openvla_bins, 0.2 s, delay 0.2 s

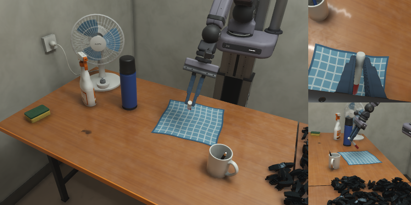R 145 -1 988, -26 94 20, -94 -30 17, 16. Camera 707, 1 -83 -56

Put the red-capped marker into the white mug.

142 137 85 98 122 130 0
